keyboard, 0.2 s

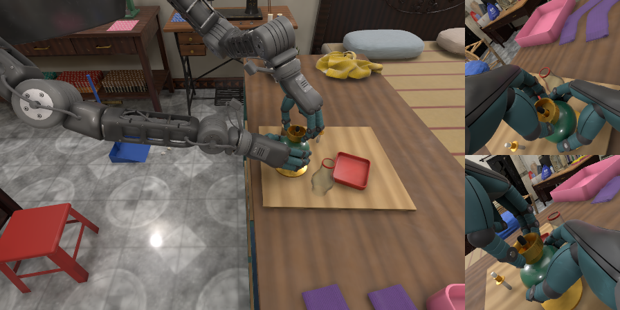R 150 459 494, 68 46 57, 65 0 -76, 71, tips 15 5 125, 21 91 125, 3 91 126, -12 84 122. L 151 406 493, -1 100 0, -74 -1 67, 39, tips 14 -21 124, 25 -74 125, 6 -75 125, -10 -42 56. Base. Camera 541, -2 70 71, 100 2 0

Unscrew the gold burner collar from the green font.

R> x14 L> r1 s1 q24 x15
